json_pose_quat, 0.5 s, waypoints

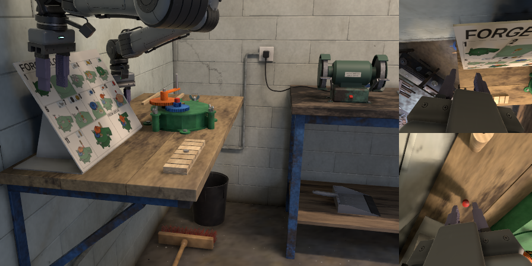R 482 -230 898, 0 -1 -100, -44 -90 0, 33. L 261 243 1070, 13 1 -99, 9 -100 0, 44. Base. Camera -485 842 1217, 49 -82 -29, -86 -51 0
{"right": {"position": [0.482, -0.230, 0.898], "rotation": [0.003, 0.974, -0.227, 0.001], "gripper": 0.033}, "left": {"position": [0.261, 0.243, 1.070], "rotation": [0.001, -0.997, -0.044, -0.063], "gripper": 0.044}, "base": [0.000, 0.000, 0.000]}

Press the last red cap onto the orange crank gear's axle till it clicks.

{"right": {"position": [0.482, -0.230, 0.891], "rotation": [0.002, 0.974, -0.227, 0.002]}}
